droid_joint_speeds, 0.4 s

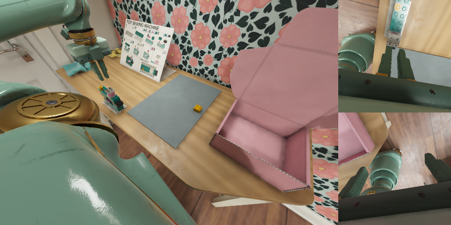R joints 133 49 -98 108 -108 122 -162, 457 -228 229, 0 0 -100, 0 -100 0, 110. L joints 82 126 -57 121 151 -121 -38, 229 535 183, 0 0 -100, 98 17 0, 12. Torso joints 243. Base. Head 49 49. Camera 159 58 424, 43 50 -75, 75 -66 0

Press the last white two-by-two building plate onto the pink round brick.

[0.00, 0.00, 0.00, 0.00, 0.00, 0.00, 0.00, 0.00, -0.04, 0.00, 0.06, -0.02, 0.05, -0.02, 0.01, 0.89, 0.000, 0.000, 0.000, 0.000, 0.00, 0.00]
